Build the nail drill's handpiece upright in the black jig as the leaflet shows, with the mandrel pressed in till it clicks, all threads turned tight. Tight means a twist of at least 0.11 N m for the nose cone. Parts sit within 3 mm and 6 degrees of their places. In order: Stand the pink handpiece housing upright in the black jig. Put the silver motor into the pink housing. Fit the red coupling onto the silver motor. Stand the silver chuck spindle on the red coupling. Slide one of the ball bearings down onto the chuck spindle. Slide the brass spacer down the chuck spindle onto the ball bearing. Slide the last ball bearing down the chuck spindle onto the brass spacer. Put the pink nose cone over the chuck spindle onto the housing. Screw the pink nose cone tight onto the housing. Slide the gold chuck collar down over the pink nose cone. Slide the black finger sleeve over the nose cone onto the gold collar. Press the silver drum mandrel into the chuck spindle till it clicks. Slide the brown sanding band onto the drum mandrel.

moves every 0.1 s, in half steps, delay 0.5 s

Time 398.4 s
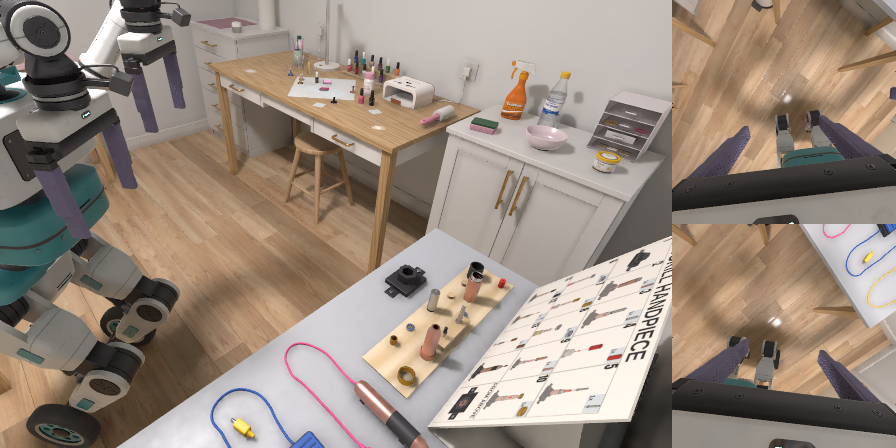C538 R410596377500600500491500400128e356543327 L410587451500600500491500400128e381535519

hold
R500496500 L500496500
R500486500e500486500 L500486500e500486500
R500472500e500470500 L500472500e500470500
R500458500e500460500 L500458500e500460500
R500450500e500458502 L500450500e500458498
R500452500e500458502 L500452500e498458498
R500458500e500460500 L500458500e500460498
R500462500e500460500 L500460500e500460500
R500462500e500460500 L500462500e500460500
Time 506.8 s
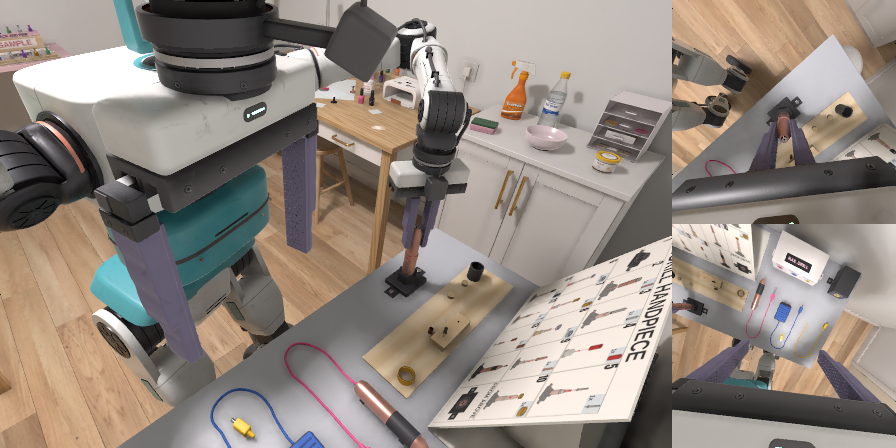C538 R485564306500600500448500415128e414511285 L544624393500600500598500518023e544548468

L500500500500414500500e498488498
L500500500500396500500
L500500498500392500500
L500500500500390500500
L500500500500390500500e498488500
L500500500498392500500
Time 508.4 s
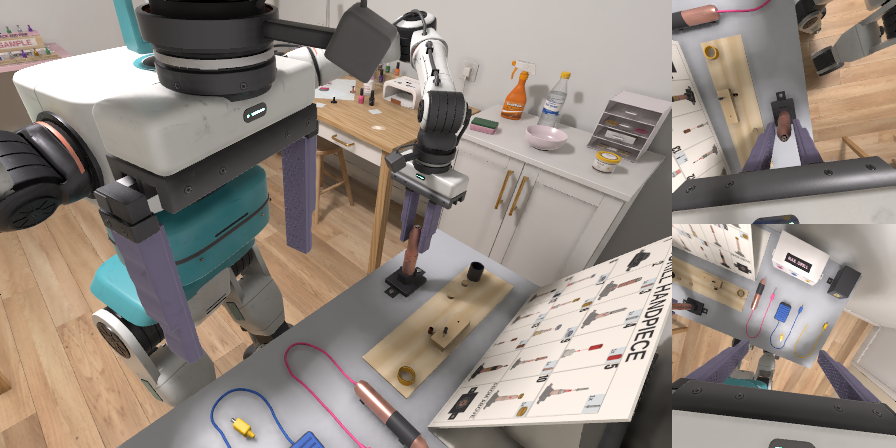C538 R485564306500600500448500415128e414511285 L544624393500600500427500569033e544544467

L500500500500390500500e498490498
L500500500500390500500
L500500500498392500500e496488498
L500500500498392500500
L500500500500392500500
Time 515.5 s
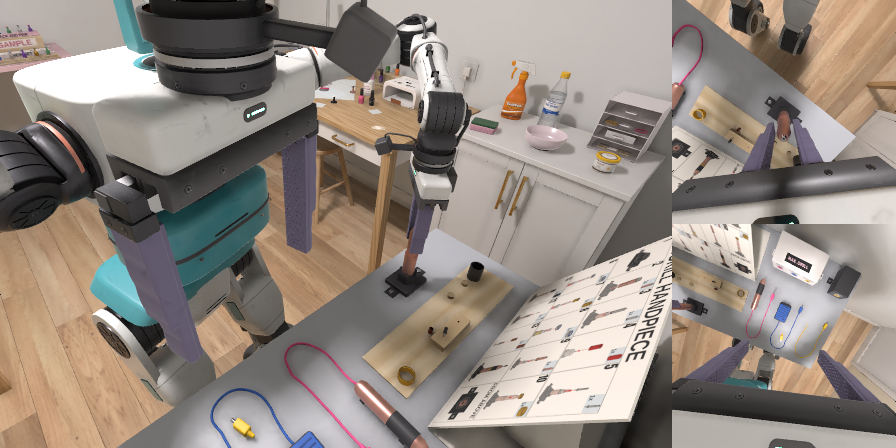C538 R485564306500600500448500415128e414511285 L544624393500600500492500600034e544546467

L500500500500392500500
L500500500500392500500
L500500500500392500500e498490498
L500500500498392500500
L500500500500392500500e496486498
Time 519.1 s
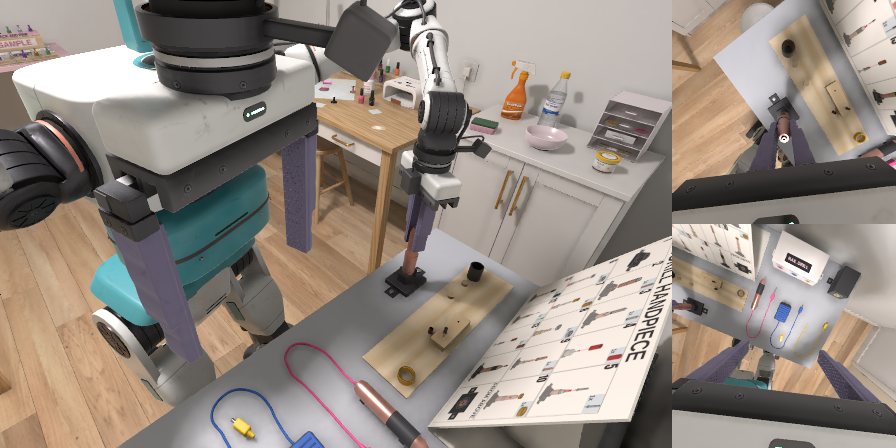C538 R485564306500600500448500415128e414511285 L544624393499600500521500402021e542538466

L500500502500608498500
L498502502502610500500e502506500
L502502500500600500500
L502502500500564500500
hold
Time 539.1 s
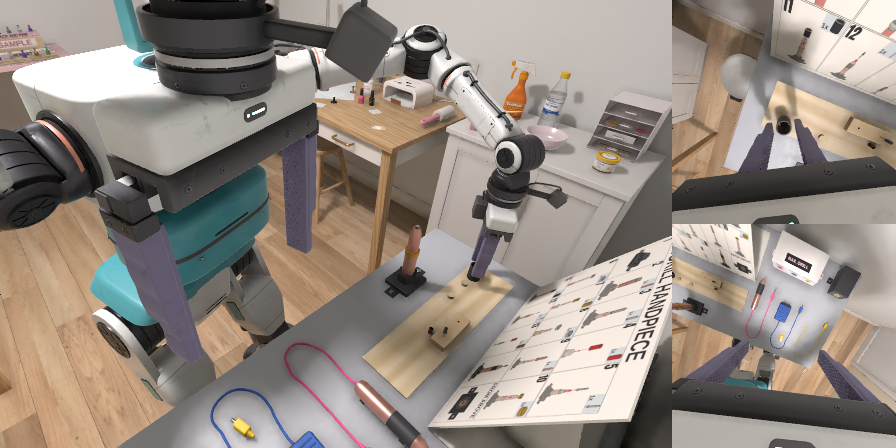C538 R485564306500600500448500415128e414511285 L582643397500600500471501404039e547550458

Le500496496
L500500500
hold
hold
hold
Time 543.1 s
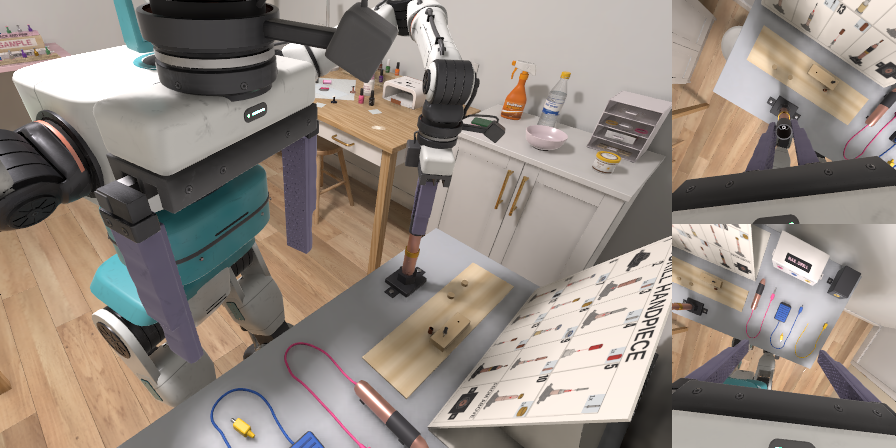C538 R485564306500600500448500415128e414511285 L544612393500600500489500401027e539531466

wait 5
L500498500500498498500
hold
L500500500
hold
hold
L500504500
L500508500
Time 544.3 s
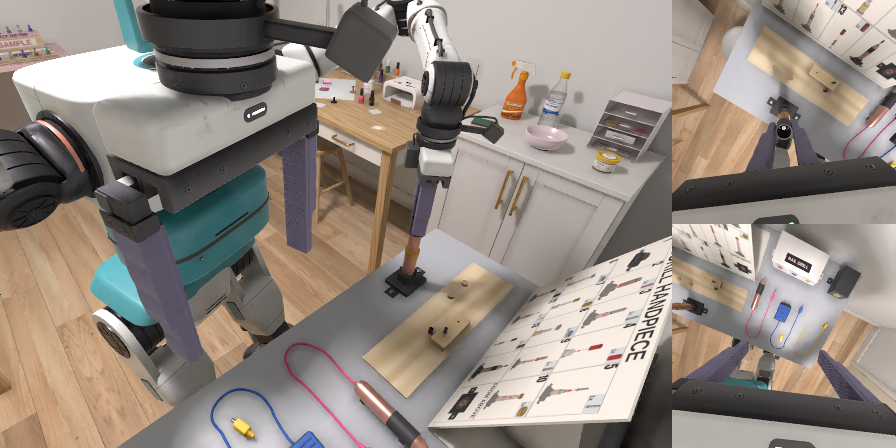C538 R485564306500600500448500415128e414511285 L544613393500600500489500401027e539531466

hold
L500502500
hold
hold
L500506500500506500500
L500512500500512500500
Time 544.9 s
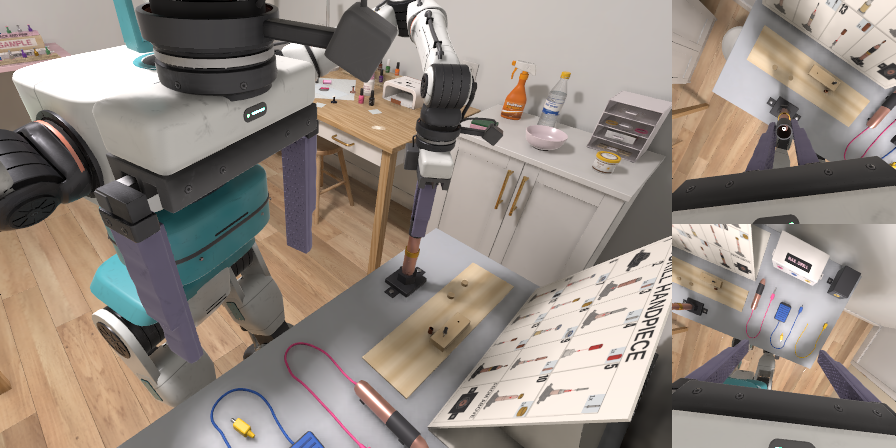C538 R485564306500600500448500415128e414511285 L544614393501600500489500401027e540531466

L500516500500512500500
L500516500500512500500
L500516500500514500500
L500514500500514500500
L500514500500514500500
L500516500500514500500
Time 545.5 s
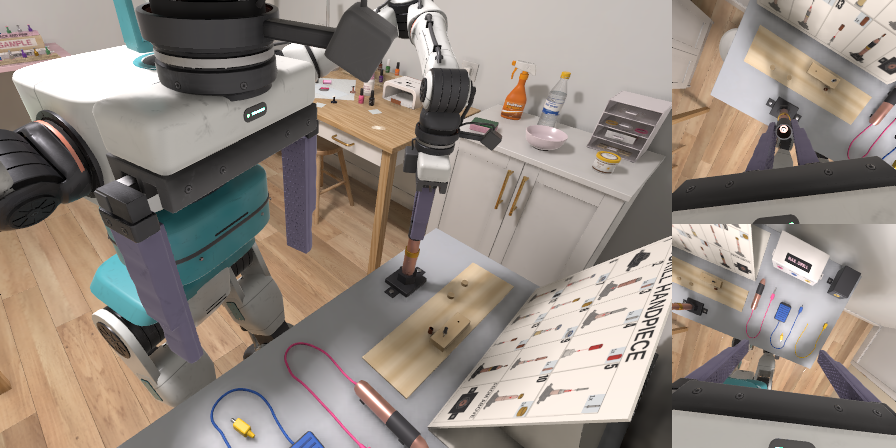C538 R485564306500600500448500415128e414511285 L544615393501600500485500401027e540532466

L500516500500514500500
L500516500500512500500
L500514500500510500500e500500498
L500510500500510500500
hold
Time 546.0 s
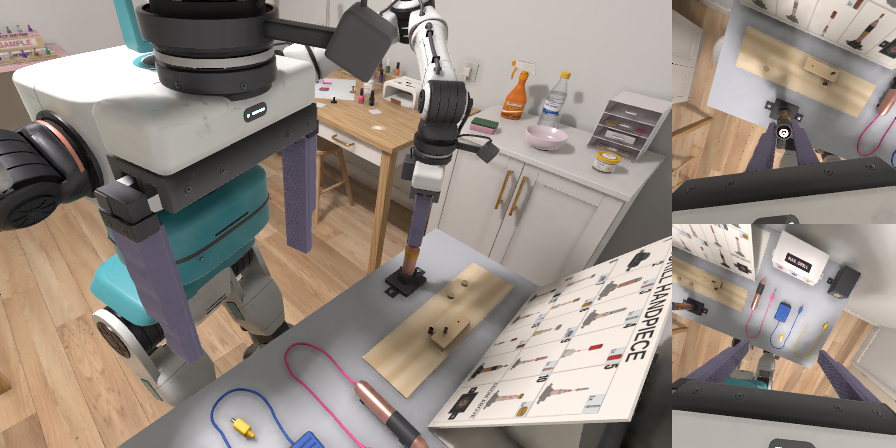C538 R485564306500600500448500415128e414511285 L544620393501600500471500404027e541534466

hold
hold
L500502500500500500512
hold
hold
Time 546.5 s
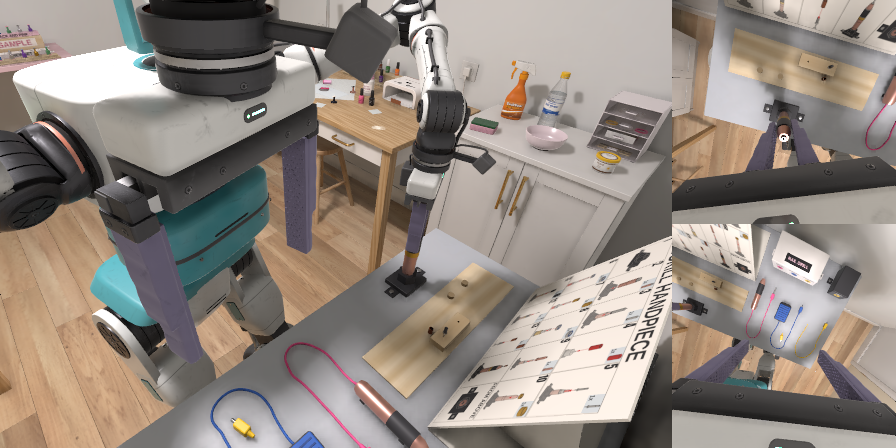C538 R485564306500600500448500415128e414511285 L544623393500600500462500408027e542535465

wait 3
L500486500
L500462500500498500500
L502434498500496500477
L502408496500494500500
L504396488500492500500e482458496
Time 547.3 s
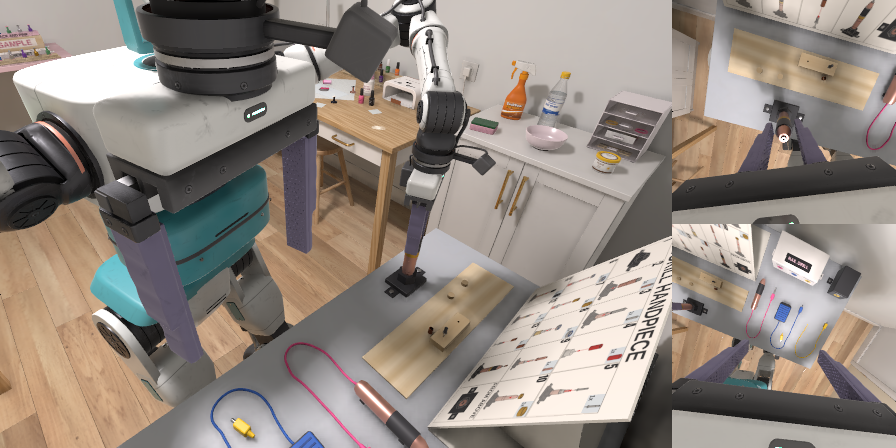C538 R485564306500600500448500415128e414511285 L544624393500600500461500408039e542536465

L506396478500492500500e482454480
L511422458502490500500e493464458
L519468432502490502500e503478430
L525518420500490502500
L525556424500492500500
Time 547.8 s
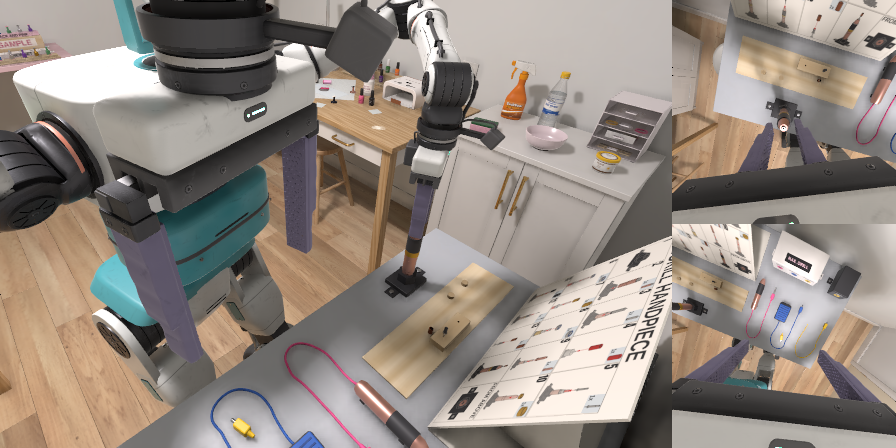C538 R485564306500600500448500415128e414511285 L544613392500600500463500407039e539531467

L523580432500494498500
L521588436498496498500
L519590438498496500500e513540434
L519592440498494500500e509542432
L517594450498494498500e509548442
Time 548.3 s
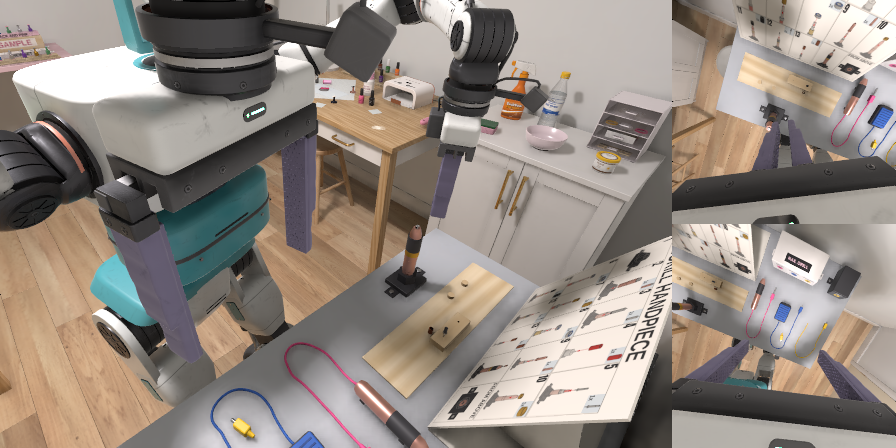C538 R485564306500600500448500415128e414511285 L548596378500600500472500404016e538524452

L511592466498496498500e509548458
L506578480498496498500e506540472
L504554492e504528486
L502530498e502514494
L500516500
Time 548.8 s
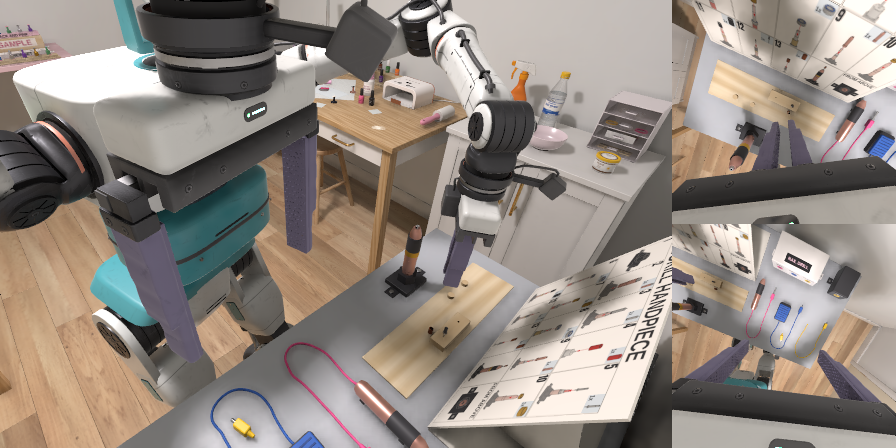C538 R485564306500600500448500415128e414511285 L554618361499600501477501403016e542534432

L500508500500500500500
hold
hold
hold
hold
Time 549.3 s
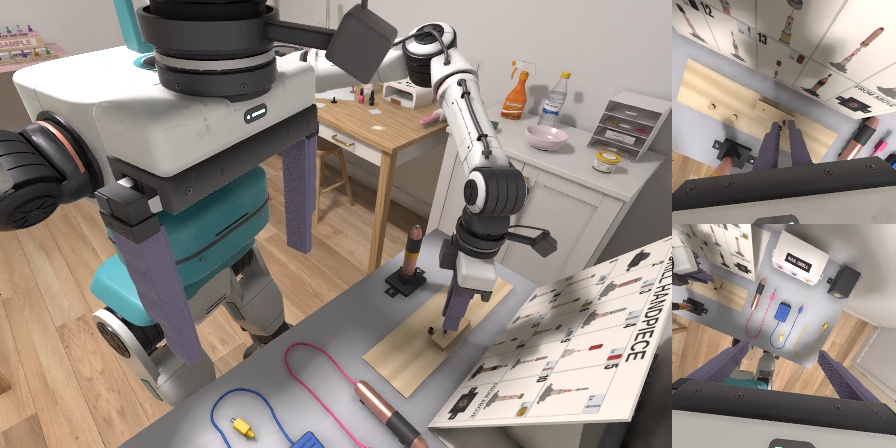C538 R485564306500600500448500415128e414511285 L555635355500600500480500402016e544543425

hold
L500516500
L500530500
L500528500
L500518500
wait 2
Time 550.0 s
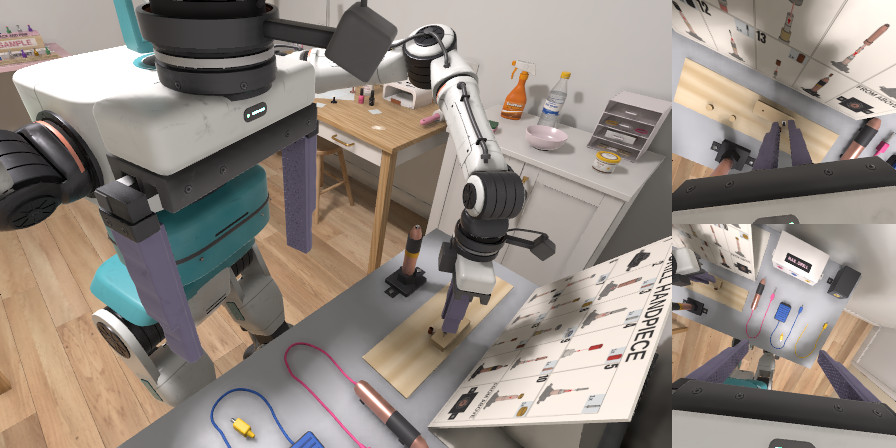C538 R485564306500600500448500415128e414511285 L555637355500600500480500402016e544544425

L500500500500500500484
hold
hold
hold
hold
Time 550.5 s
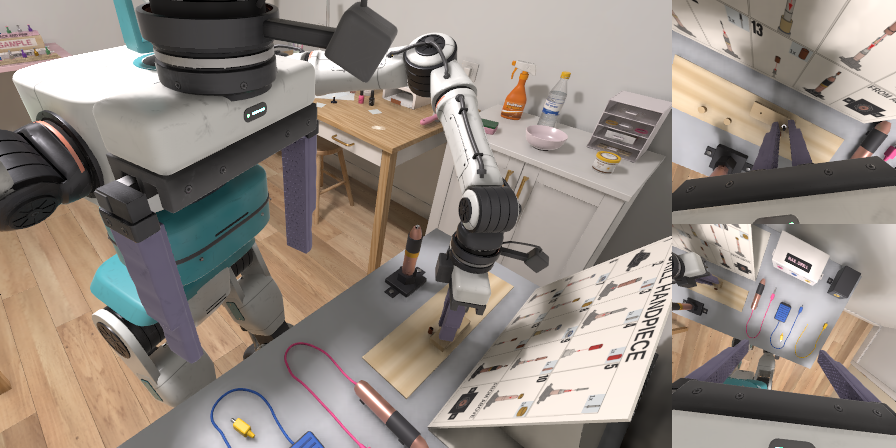C538 R485564306500600500448500415128e414511285 L555643355500600500480500402016e544547424

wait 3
L500486500
L500472500
L498454502500498500500
L496440510500496500500e496464518
L492424528500496500500e495452536
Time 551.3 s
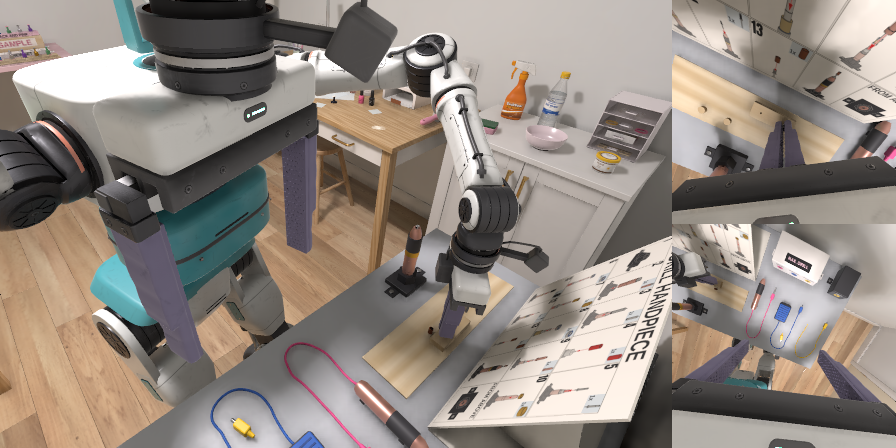C538 R485564306500600500448500415128e414511285 L555643355500600500480500402004e544547424

L487416548500496500500e495446558
L483420568500494502500e493448576
L479430580502494502500
L477434586502494502500
L477436586502494500500
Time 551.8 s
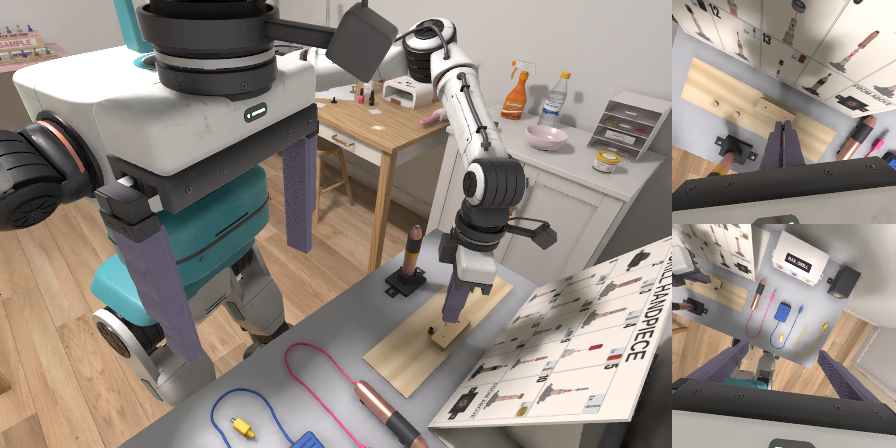C538 R485564306500600500448500415128e414511285 L555631357501600500482500402004e544542427

L477440584
L481448576502496502500
L485468556502496502500
L489490536502496502500
L496502518
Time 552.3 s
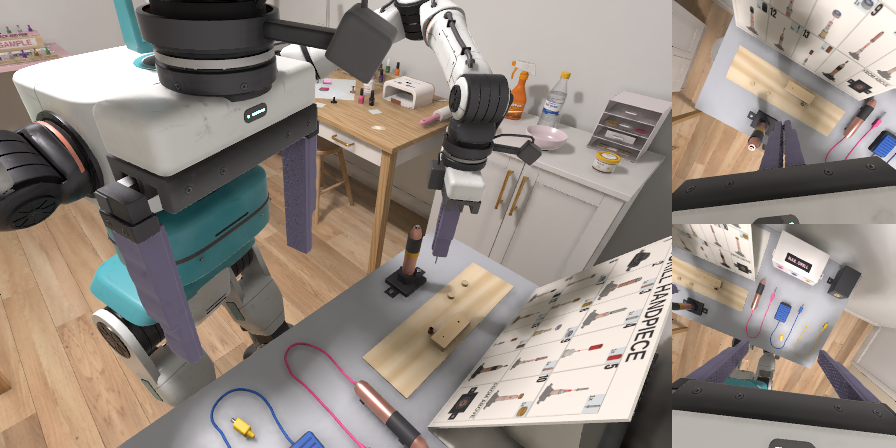C538 R485564306500600500448500415128e414511285 L550612375500600499487499401004e541529448

L500506506
hold
hold
hold
hold
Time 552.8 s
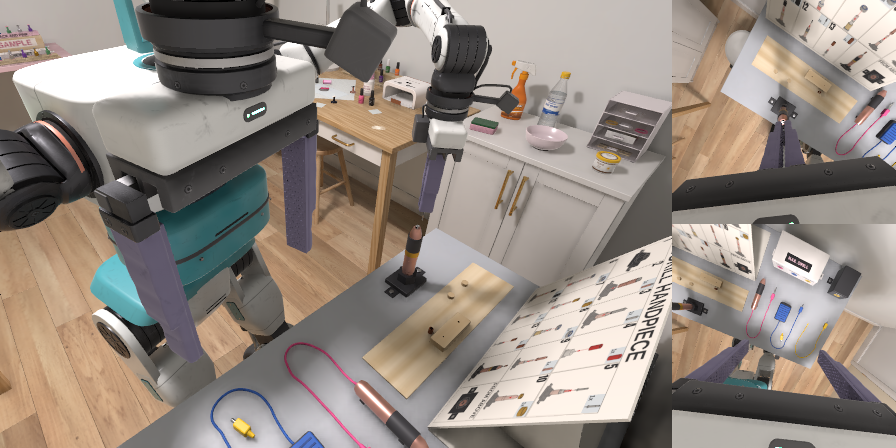C538 R485564306500600500448500415128e414511285 L545601392500600500491500400004e537526466

hold
hold
hold
L494504500
L490508500
L494512500e498496498
L498514500
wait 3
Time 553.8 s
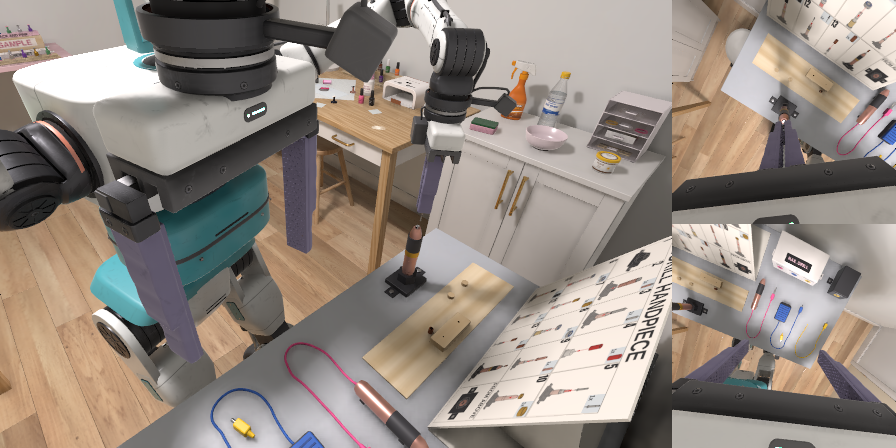C538 R485564306500600500448500415128e414511285 L544602393500600500491500400004e537527467

hold
hold
L500500500502500500500
hold
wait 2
L500506500
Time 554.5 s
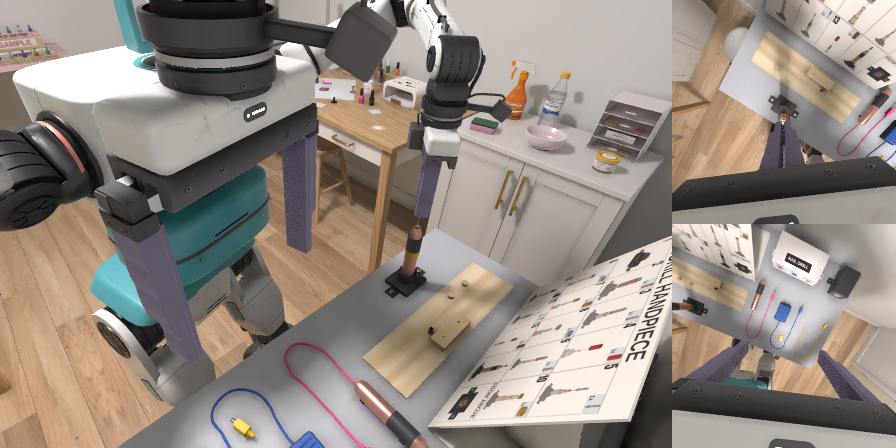C538 R485564306500600500448500415128e414511285 L544604392500600500491500400004e537527467

L500510500
hold
hold
L500500502
L500494502
hold
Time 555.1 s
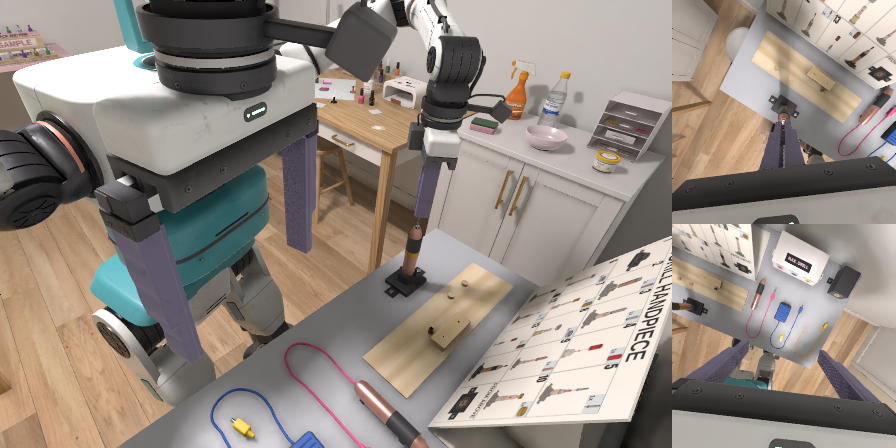C538 R485564306500600500448500415128e414511285 L544605392500600501491501400004e537527466

L500498500498500500500
hold
hold
hold
L500506500
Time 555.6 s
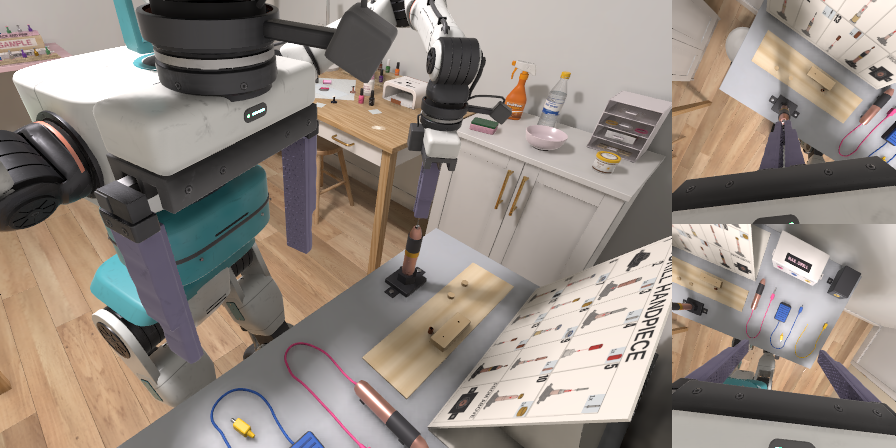C538 R485564306500600500448500415128e414511285 L544605393500600501491501400004e537527466

L500510500
hold
hold
hold
L500508500
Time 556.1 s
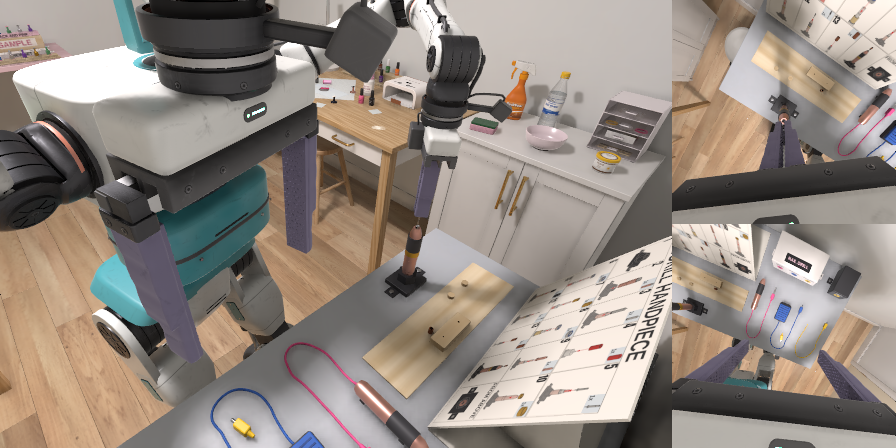C538 R485564306500600500448500415128e414511285 L544604393500600500491500400004e537527467

L500518500
L500522500
L500520500
L500522500
L500528502
L500530502
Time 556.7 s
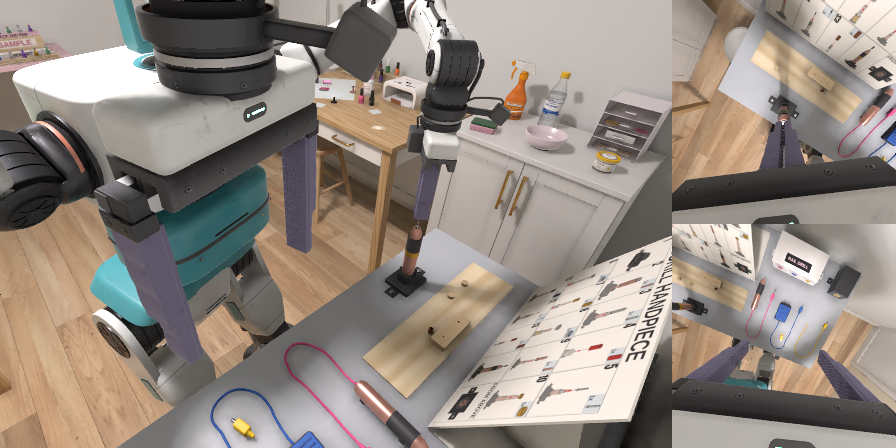C538 R485564306500600500448500415128e414511285 L544606393500600500491500400004e538528467

hold
hold
L500512504
L500500504
L502490502
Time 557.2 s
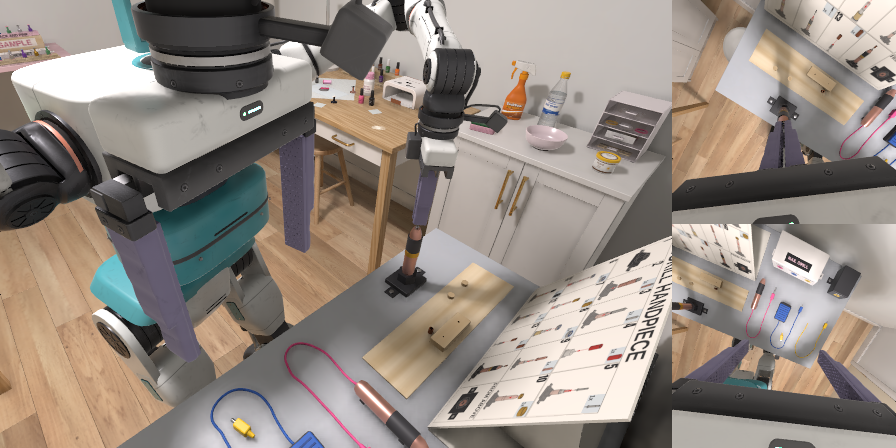C538 R484564306500600500448500415128e414511285 L544609392501600499491499400004e538529466

L500482500500500500500
L498484500e494488500
hold
hold
hold
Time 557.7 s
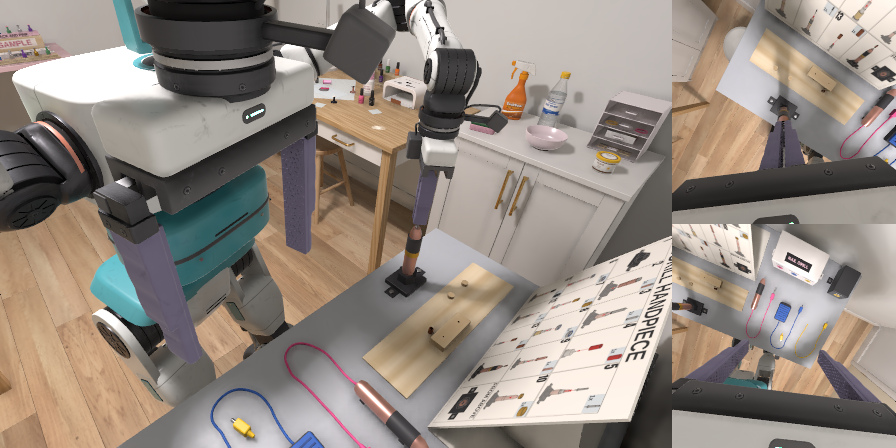C538 R485565306500600500448500415128e414511285 L544608393500600500491500400004e538529466

L500508500
L500516500
L500514500
L502506500500500500512
L500504500
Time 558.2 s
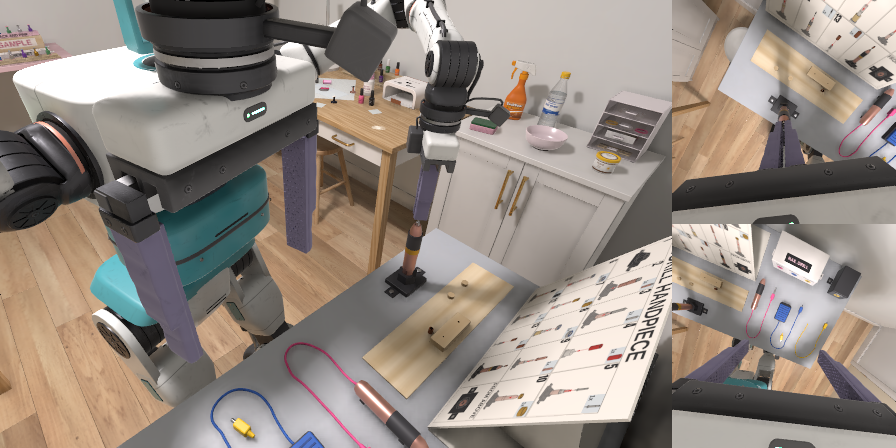C538 R485564306500600500448500415128e414511285 L544606393500600500491500400004e537527467

hold
hold
hold
hold
L500500500500500500503
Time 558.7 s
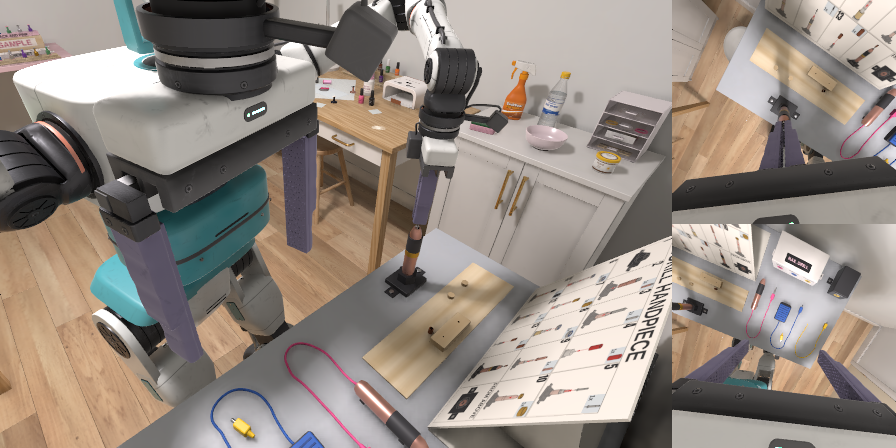C538 R485564306500600500448500415128e414511285 L544608393500600500491500400004e538528466

L500480500500504500500
L500456496500512500500
L502442486500522500500
L504448472500532500500
L509486454500534500500e507488454
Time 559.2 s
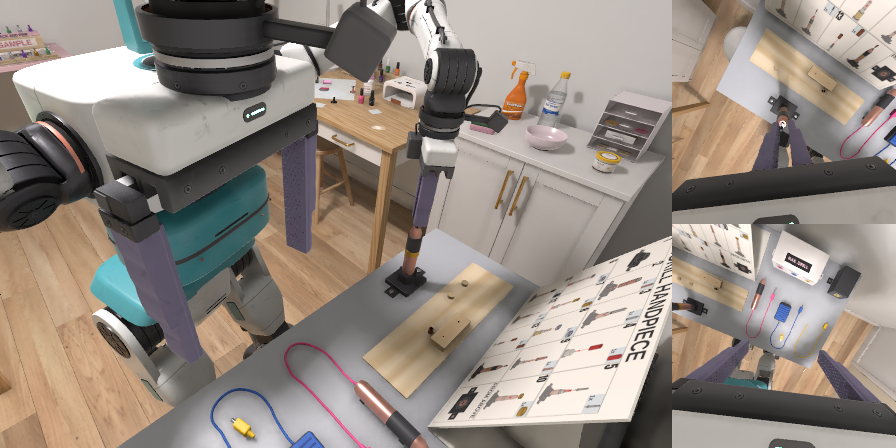C538 R485564306500600500448500415128e414511285 L544608393500600500491500400016e538528466

L511530440500534500500
L511562434500530500500
L511578434500526500500
L511582436500526500500
L511584440498526500500e515538434
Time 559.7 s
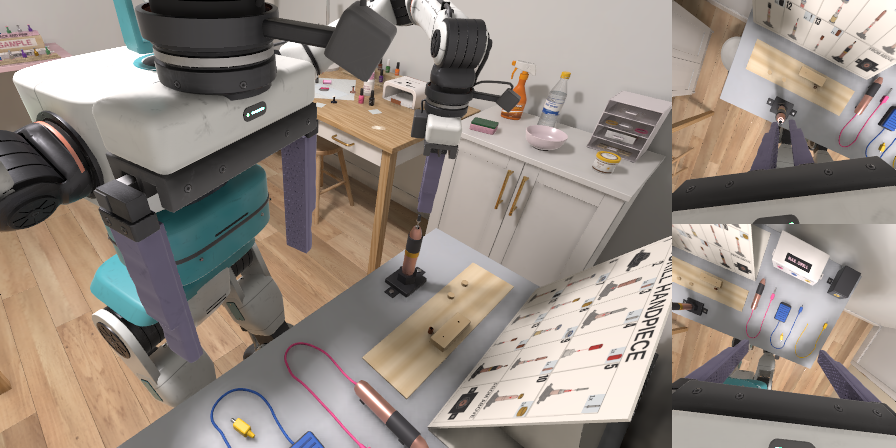C538 R485564306500600500448500415128e414511285 L544598389500600500475500403019e537526464

L511588446498524498500e511540440
L509592454498524498500e511546446
L506590468498522500500e511550460
L504582482498520500500e508546472
L502558492498514498500e504530484
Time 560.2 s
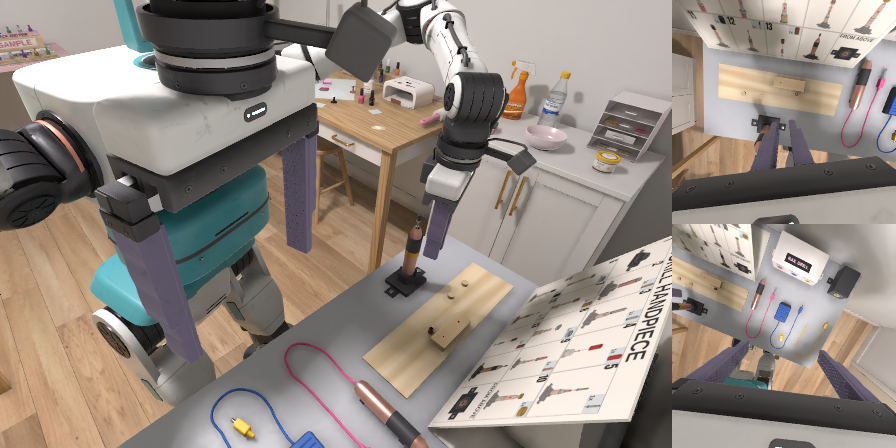C538 R485564306500600500448500415128e414511285 L547613372499600501449500414019e543532445

L502534498498508498500
L500518500500504500500
L500510500500502500500
hold
hold
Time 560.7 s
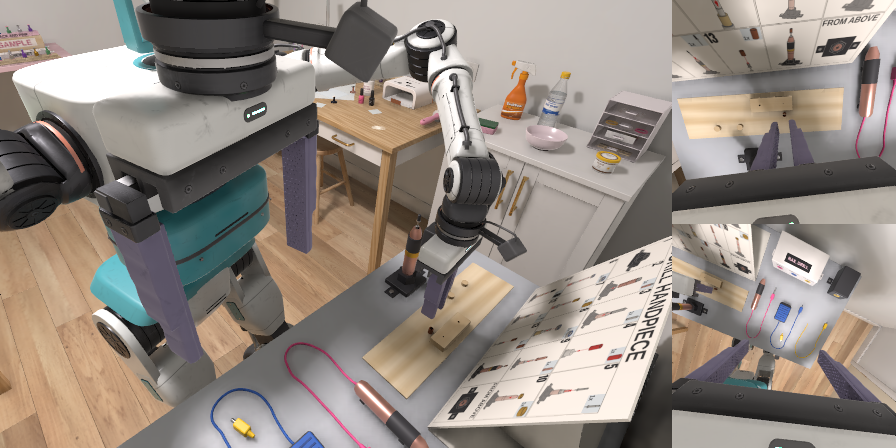C538 R485564306500600500448500415128e414511285 L549638361499600500431500428019e545544431

L500500500
hold
hold
L500512500
L500522500
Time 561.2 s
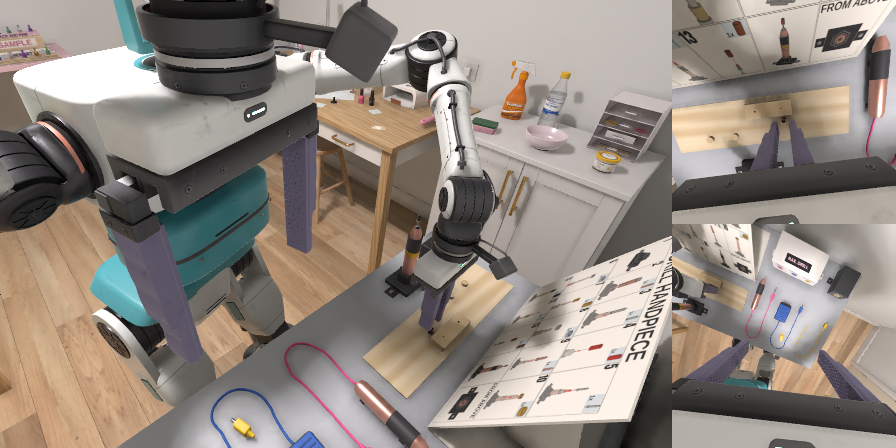C538 R485564306500600500448500415128e414511285 L549643361500600500428500431019e546547430

L500524500
L500520500
L500516500
L500510500
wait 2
L500500500500500500497
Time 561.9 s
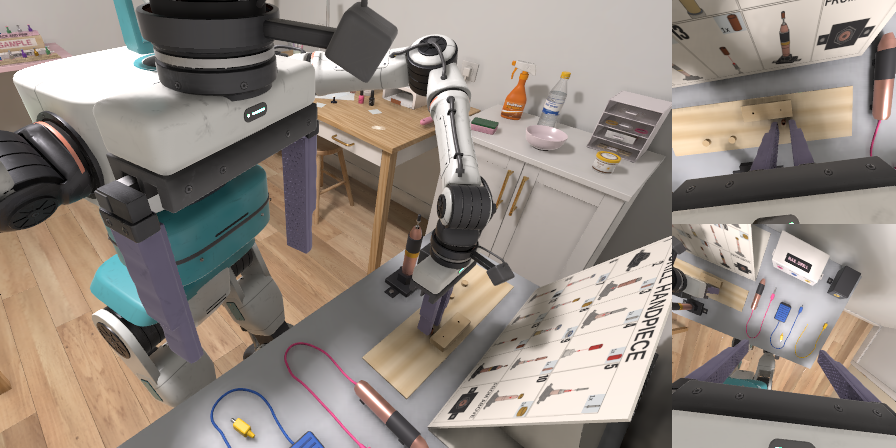C538 R485564306500600500448500415128e414511285 L549647361500600500428500431019e546549430

hold
hold
hold
L500500500500500500497
hold
L500500500500500500497
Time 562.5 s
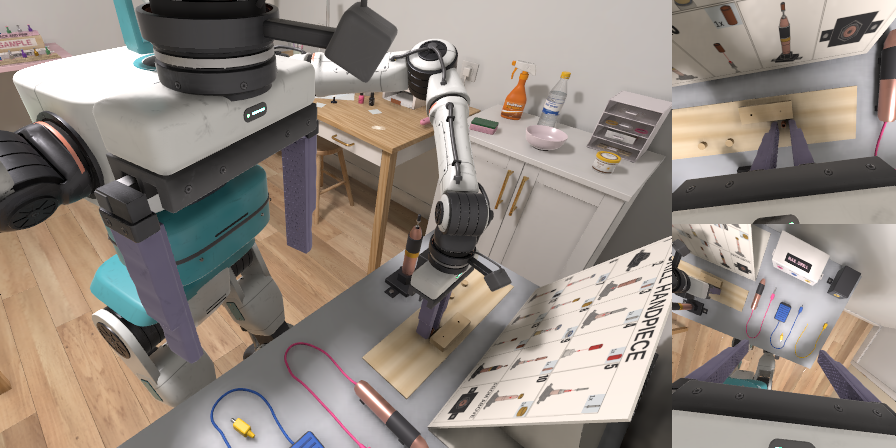C538 R485564306500600500448500415128e414511285 L549649361500600500428500431019e546550429

hold
L500500500500500500497
hold
hold
hold
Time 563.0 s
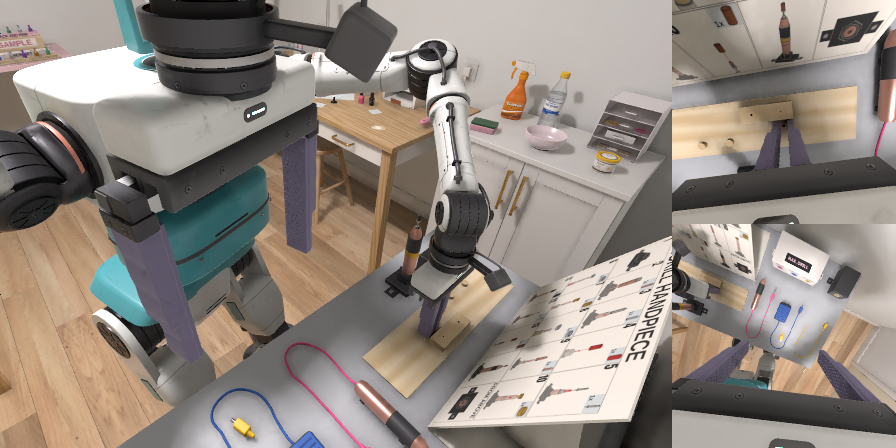C538 R485564306500600500448500415128e414511285 L549649361500600500428500431013e546550429

L500476500500494500500
L500448502500488500500
L500422506500478500500e494452518
L498406512500470500500e490440524
L498402520500466500500
L496406530500466500500
